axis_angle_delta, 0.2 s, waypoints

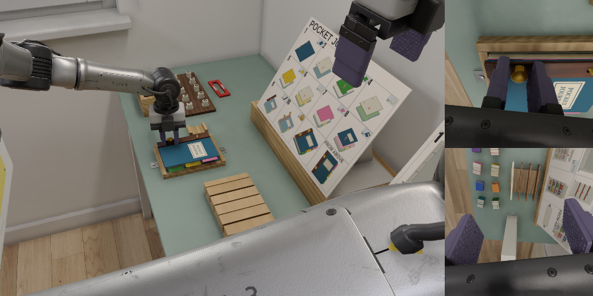R 544 33 543, -2 13 -99, 95 30 2, 94. L 367 601 52, 0 0 -100, 99 -16 1, 24. Base. Camera 232 -346 768, 23 75 -62, 96 -30 0

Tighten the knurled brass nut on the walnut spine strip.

right position: 0.0 0.0 0.1
left position: 0.0 0.0 0.0; rotation: 0.02 0.06 -1.00 0.8; gripper: 0.1
base: 0.0 0.0 0.0
